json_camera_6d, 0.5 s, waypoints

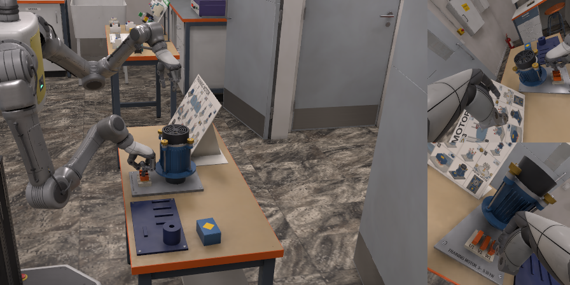R -263 117 1836, -4 90 43, 98 -6 21, 0, tips 22 47 87, 19 49 133, 7 47 80, -11 44 72. L -186 -230 2002, -3 91 42, -78 -29 56, 26, tips 14 -22 134, 16 -80 135, 7 -47 80, -11 -43 71. Base. Camera 963, 4 -90 -43
{"right": {"position": [-0.263, 0.117, 1.836], "rotation": [-0.217, -0.428, 0.878, 0.976, -0.062, 0.211], "gripper": 0.000, "thumb": [0.022, 0.047, 0.087], "index": [0.019, 0.049, 0.133], "middle": [0.007, 0.047, 0.080], "ring": [-0.011, 0.044, 0.072]}, "left": {"position": [-0.186, -0.230, 2.002], "rotation": [-0.628, 0.310, -0.714, -0.777, -0.290, 0.559], "gripper": 0.026, "thumb": [0.014, -0.022, 0.134], "index": [0.016, -0.080, 0.135], "middle": [0.007, -0.047, 0.080], "ring": [-0.011, -0.043, 0.071]}, "base": [0.000, 0.000, 0.000]}

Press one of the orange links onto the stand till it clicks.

{"right": {"position": [-0.264, 0.135, 1.841], "rotation": [-0.217, -0.426, 0.878, 0.975, -0.058, 0.213], "gripper": 0.000, "thumb": [0.023, 0.048, 0.086], "index": [0.018, 0.053, 0.135], "middle": [0.007, 0.047, 0.080], "ring": [-0.011, 0.044, 0.072]}, "left": {"position": [-0.185, -0.229, 2.003], "rotation": [-0.628, 0.309, -0.714, -0.777, -0.291, 0.558], "gripper": 0.026, "thumb": [0.014, -0.022, 0.134], "index": [0.016, -0.080, 0.135], "middle": [0.006, -0.047, 0.079], "ring": [-0.011, -0.043, 0.071]}, "base": [0.000, 0.000, 0.000]}
